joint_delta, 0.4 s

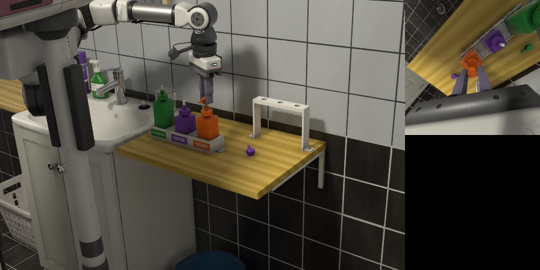R joints -29 109 84 116 71 87 -47, 607 -220 871, 0 1 -100, 64 77 1, 23. Torso joints 503. Base. Camera -685 -855 1363, 82 42 -39, 43 -90 -5

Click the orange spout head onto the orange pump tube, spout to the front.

R501500499500498500502515 B500500500
